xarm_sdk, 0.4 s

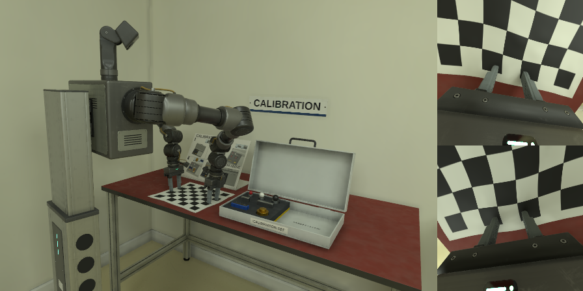R 498 -135 14, -1 10 -99, 99 13 0, 50. L 464 128 14, 2 -10 -99, -99 -13 0, 50. Base. Camera -487 -1127 553, 70 69 -19, 70 -71 3
right.set_servo_cartesian([498.5, -134.7, 14.3, 179.7, -5.9, 97.6])
right.set_gripper_position(384)
left.set_servo_cartesian([463.5, 127.8, 14.3, -179.7, -6.0, -82.3])
left.set_gripper_position(386)
base.move(0.0, 0.0, 0.0)

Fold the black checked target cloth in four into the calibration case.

right.set_servo_cartesian([498.6, -134.8, 9.2, 179.9, -5.8, 97.6])
right.set_gripper_position(284)
left.set_servo_cartesian([463.9, 127.7, 10.2, -179.8, -6.0, -82.5])
left.set_gripper_position(309)
